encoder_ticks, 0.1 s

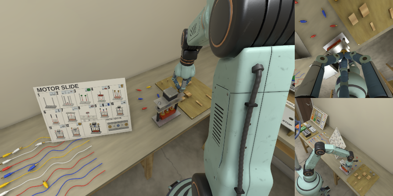R joints 34 16 103 5 55 119, 377 -258 204, 0 0 -100, -92 -40 0, 7, tips 0 -10 145, 10 5 145, -11 8 148. Torso joints 278. Base. Camera 36 168 696, 56 -37 -74, -55 -84 0
2439,2229,3224,2108,2670,3407,7,0,-10,145,10,5,145,-11,8,148,278,0,0,2048

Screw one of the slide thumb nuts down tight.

2437,2241,3222,2108,2665,3731,6,0,-13,150,10,6,147,-7,2,144,277,0,0,2048
